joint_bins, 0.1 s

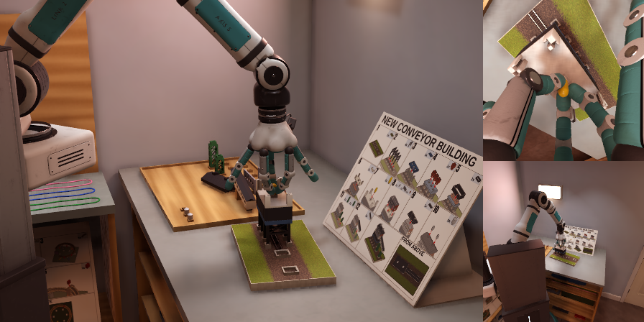R joints 54 32 105 -1 42 86, 368 -427 138, 0 -2 -100, -76 -65 1, 7, tips 0 -10 145, 98 -32 142, 7 10 145, -8 11 145, -95 -31 143. Torso joints 763. Base. Camera -912 -1141 661, 81 50 -30, 52 -85 -2

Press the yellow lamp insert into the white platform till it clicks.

128 126 128 128 130 128 0 128 128 128 128 128 128 128 128 128 128 128 128 128 128 128 128 128 128 128
